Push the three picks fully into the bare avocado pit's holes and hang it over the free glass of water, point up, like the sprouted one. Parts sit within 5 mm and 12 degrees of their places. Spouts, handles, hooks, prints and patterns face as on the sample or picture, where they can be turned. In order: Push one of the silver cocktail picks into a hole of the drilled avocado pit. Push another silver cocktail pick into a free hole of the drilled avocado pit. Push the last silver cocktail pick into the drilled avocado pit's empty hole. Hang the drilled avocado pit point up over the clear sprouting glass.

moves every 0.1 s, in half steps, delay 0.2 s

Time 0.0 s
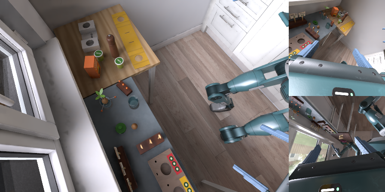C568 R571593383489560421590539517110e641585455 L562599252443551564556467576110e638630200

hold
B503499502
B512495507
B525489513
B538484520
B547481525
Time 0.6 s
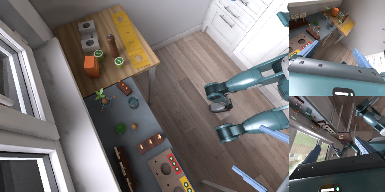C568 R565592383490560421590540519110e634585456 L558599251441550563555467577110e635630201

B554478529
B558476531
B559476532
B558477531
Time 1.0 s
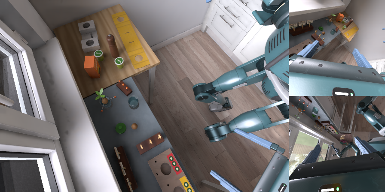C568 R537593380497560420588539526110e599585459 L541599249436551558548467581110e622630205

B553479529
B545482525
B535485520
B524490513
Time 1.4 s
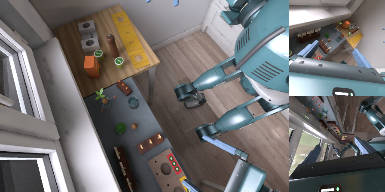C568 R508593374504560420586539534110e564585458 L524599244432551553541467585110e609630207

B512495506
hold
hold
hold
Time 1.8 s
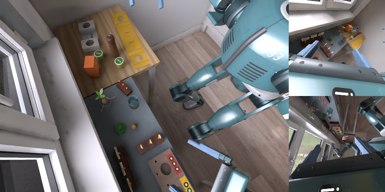C568 R500593372506560420585539536110e554585458 L519599242430551551539467586110e604630208

hold
hold
R499510487503494509460 L492508512494508498460
R495522471509484520460 L481518529487516498460
R492538447517470537460 L466532552476530496460
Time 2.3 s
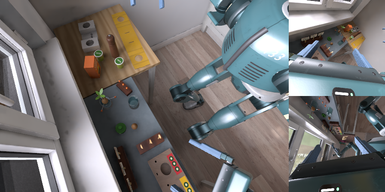C568 R500593372506560420584540536110e553585457 L519599242431551551539467586109e604629208

R488554427522460550460 L454542570466542494464
R485562414526454560460 L448550580459550493500
R482566410527450565460 L445554584458552492500e385480537
R481564409527450568460 L445556581455554492500e386478547
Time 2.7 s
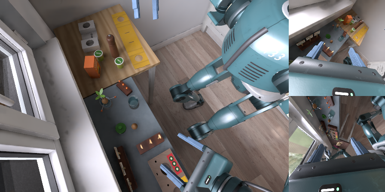C568 R498602359504572430558555560077e535593451 L511607254446564555559482579072e587626210

R477564414528450566460 L446562575453554491500e396468549
R468562432527450565463 L450576555453552488500e416456541
R453560458525452564500 L453592536449550486500e429448535
R435560494526452562500 L457602515446546484500e437450538
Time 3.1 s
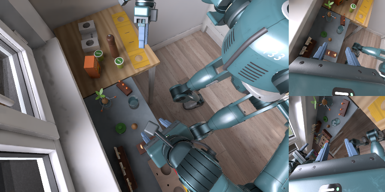C568 R493616341489583445503555583041e516602435 L499620271472584546585499552059e565619220

R418560520528452563500 L461606501448542485500
R411558535526452562500 L466602494457536489500
R415554535524456559500 L468596494468528491500
R435540530518468545500 L471586493478520493500
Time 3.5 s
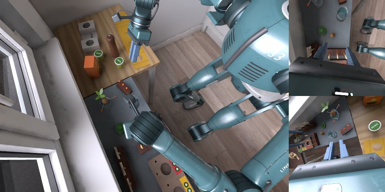C568 R479628340467583454452528583018e516606434 L490641274494598517598503521059e553612229

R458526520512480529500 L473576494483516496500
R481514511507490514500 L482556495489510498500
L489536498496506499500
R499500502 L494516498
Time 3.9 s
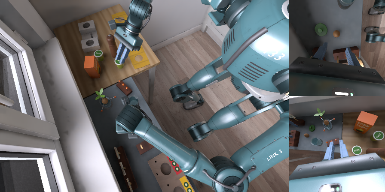C568 R467635345454577456431501572018e520607437 L484659273500600501600500506059e549614236

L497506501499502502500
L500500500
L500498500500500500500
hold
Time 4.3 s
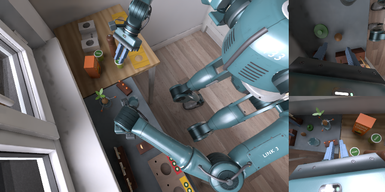C568 R466636345454577456431500572018e520607437 L483662272500600500600500503059e549615237

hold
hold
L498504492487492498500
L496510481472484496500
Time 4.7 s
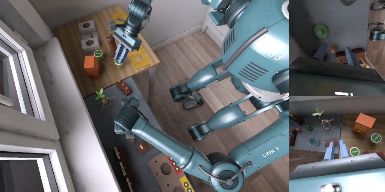C568 R466636345454577456431500572018e520607437 L483662272500600500600500504059e549615237

L492518471456476495500
L494526465449474493500
L498530470460480495500
L501532477478488497500
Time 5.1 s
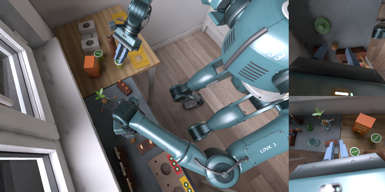C568 R466636345454577456431500572018e520607437 L482665268505597477599499517059e544612245

L503528485
L503520492
L502510497
hold
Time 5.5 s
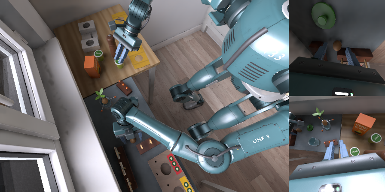C568 R466636345454577456431500572018e520607437 L482671263509593464597500525059e543614248

hold
L498498499500500500460
L499496497500500500460
L498496499500500500460
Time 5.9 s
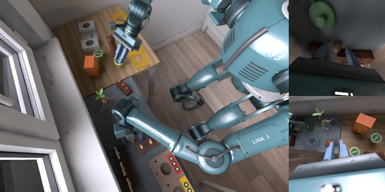C568 R466636345454577456431500572018e520607437 L483672263509593464597500524058e543614248

L500498500500500500460
L500500500500500500460
hold
hold
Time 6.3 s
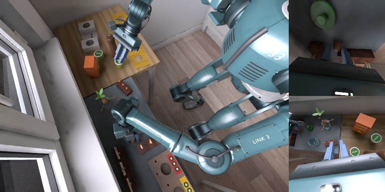C568 R466636345454577456431500572018e520607437 L482671263509593464597500524027e543614248

hold
L498492511501502503500
L496484521504504505500
L491468539506506509500
R501500498 L488458554508510513500
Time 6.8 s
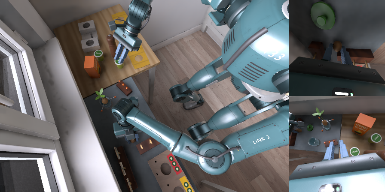C568 R466636345454577456431500572018e520607437 L482670265507593465597501523027e543613247

R503504492 L486446565512514518500e498492499
R504512483 L487440568516518523500
R507528464 L483432570521526533500
R510542444 L483424575528532542500
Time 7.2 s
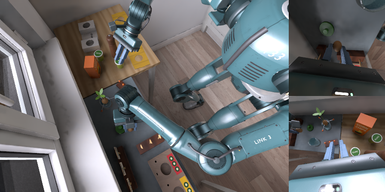C568 R467637343454577456431500572018e519608436 L479659278492596473598512514027e543611247

R514554430 L483418575533536545500
R514558428 L484416576533538545500
R511556436 L485416574532536547500
R511548447e482528457 L489420569529534543500
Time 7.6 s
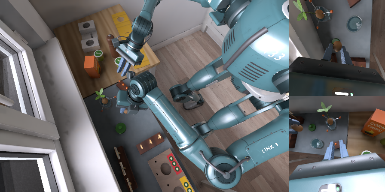C568 R469647330454577456431500572018e513616426 L476642294457590500590543496027e546610238

R508534465 L491438554521526533500
R504522479 L494460534515518521500
R502510489 L496482517508510510500
hold
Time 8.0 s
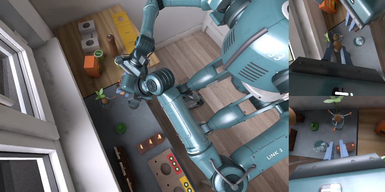C568 R470655321454577456431500572018e510621419 L474628305439575524575565488027e549611235

R500500500 L500500500
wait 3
R501510506
R503520509
R503530509
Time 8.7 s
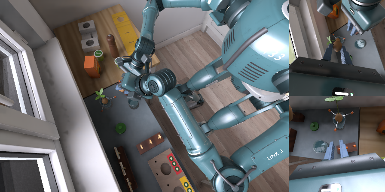C568 R470656321454577456431500572018e510621419 L474628306438574526574566488027e549612234

R503534507
R501532506
R499522502
R500512500
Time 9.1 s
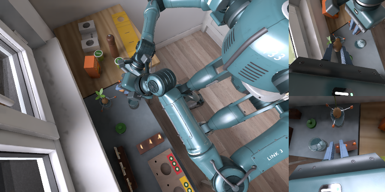C568 R471662323454577456431500572018e512623420 L474628306438574526574566488027e549612234

hold
hold
hold
R500500500500500500482
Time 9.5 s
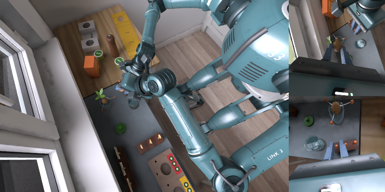C568 R471664323454577456431500572018e513624420 L474628306438574526574566488027e549612234

hold
hold
hold
hold
hold
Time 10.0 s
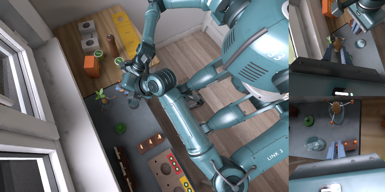C568 R471664323454577456431500572007e513624420 L474628306438574526574566488027e549612234

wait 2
R500490500
R500478500
R498460499498500499500
R496444499495500497500
R491422499488500492500
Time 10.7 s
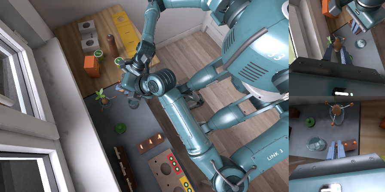C568 R471660323454577456431501572007e512622420 L474628306438574526574566488027e549612234

R489408498481500485500
R485396497474500481500
R482390495468500477500
R479386491461500472500
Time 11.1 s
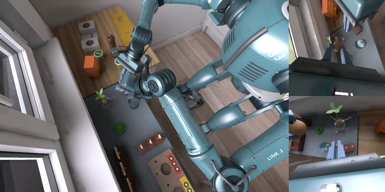C568 R469641322461574446432516571007e511615423 L474628306438574526574566488027e549612234

R480388487457500467500
R484400485457500467500
R490422482461500472500
R501456477474500481500
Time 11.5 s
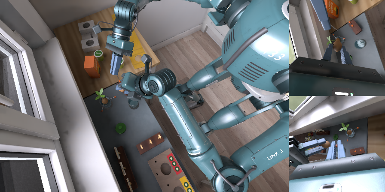C568 R465618320476562425439551561007e510611424 L474628306438574526574566488027e549612234

R510488473488500490500
R511504479495500497500
R511510486
hold
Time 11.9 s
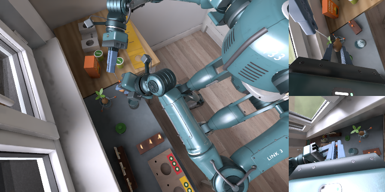C568 R466612316482554418444563554007e509612422 L474628306438574526574566488027e549612234

hold
hold
R501504496
R502508489
R502512489
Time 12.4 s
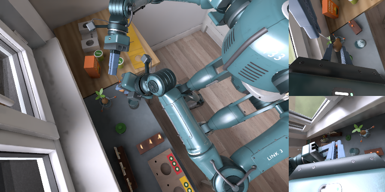C568 R467613315482554418444563554007e509613421 L474628306438574526574566488027e549612234

R504510493
hold
R501502498
hold
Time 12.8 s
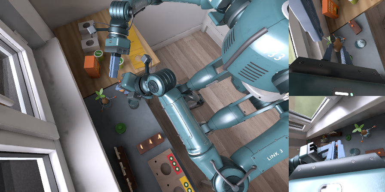C568 R468615313482554418444563553007e509614421 L474628306438574526574566488027e549612234

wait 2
R500502500
R502506497
R505510496
R506510494
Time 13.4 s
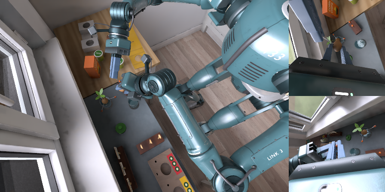C568 R468616313482554418444563554007e509614420 L474628306438574526574566488027e549612234

R506514494
R506512494
L498494503502500504500
hold
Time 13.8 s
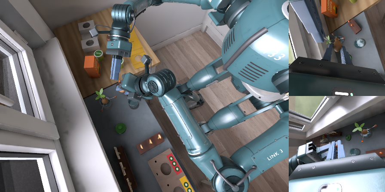C568 R468617312481553417444563554007e509615421 L474629305439575525575565487027e549612234

hold
R501502498
R499496502
R498492503
R496494502
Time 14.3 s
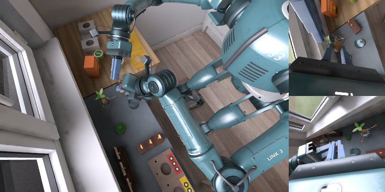C568 R468617312481553417444563554007e509614421 L474628305438574525574566488027e549612234

R497496501
hold
hold
hold
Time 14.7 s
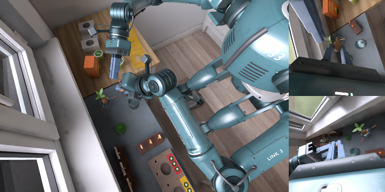C568 R468616313482554418444563554007e508614420 L474628306437574526574567488027e549612234

L500500500
R500502500
R501502498
hold
R501502498
hold
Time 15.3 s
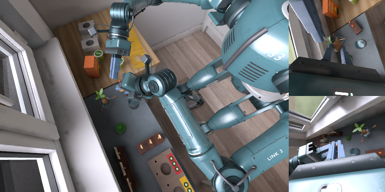C568 R468616312482554418444563554007e509614420 L474628306438574526574566488027e549612234

R502504497
R502504497
R504504498
hold
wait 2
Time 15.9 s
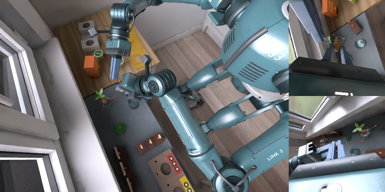C568 R468616312481554418444563554007e509614420 L474628305438574525574566488027e549612234

R502508497
R505512496
R505516496
R507516497
hold
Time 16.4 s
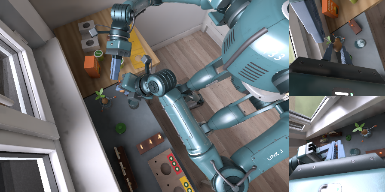C568 R468617312481553417444563553007e509615421 L474628305438574525574566488027e549612234

hold
hold
R506512494
R506516494
hold
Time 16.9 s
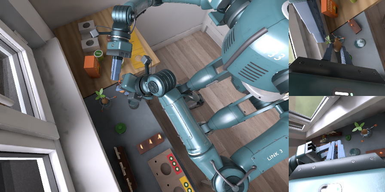C568 R468618312481553417444563553007e509615421 L474629305438575525575566488027e549612234

R506512494
hold
R506510494501498498500
hold
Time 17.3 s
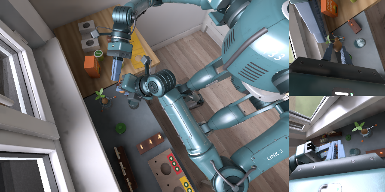C568 R469619312481553417444563553007e509615421 L474629305439575524575565488027e549612234

R505512496
R507516493
R509518489
R508518488
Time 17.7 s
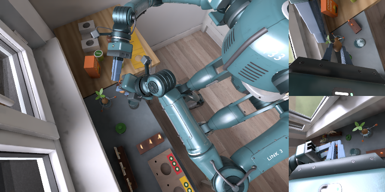C568 R469619312481553417444564553007e509616421 L474629305439575524575565488027e549612234

R507514490
hold
hold
R506510494496486507500
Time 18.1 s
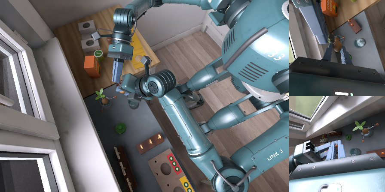C568 R469620311481553417444564553007e509616420 L474629305439575524575565488027e549612234

R506508494489474514500
R505506496486470517500
R503506495489474517500
R503506495498492503500
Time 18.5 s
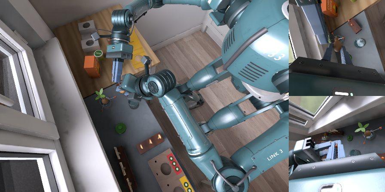C568 R469619311489545412432561540007e511619421 L474629305438575524575565488027e549612234

R503508495509514489500
R502508497515526481500
R502510497517530478500
R502512497517530478500
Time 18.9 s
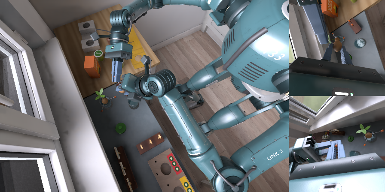C568 R469619311486548414436562546007e510617421 L474629305438575525575566488027e549612234

R502510497517530478500
R504510498517530478500
R504510498515526481500
R505508496503504495500
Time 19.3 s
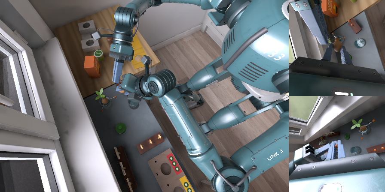C568 R469620311476561424459564565007e507613418 L474629305438575525575566488027e549612234

R503508495493482510500
R503508495486472517500
R504508493485470519500
R506508494485468519500
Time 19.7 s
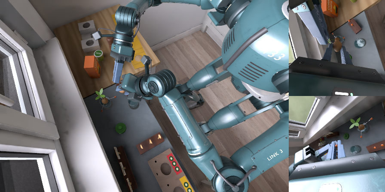C568 R469620311478557421453564560007e508614419 L474629305438575525575565488027e549612234

R506508494487468520500
R506508494487468520500
R506508494487472516500
R503508495498494503500
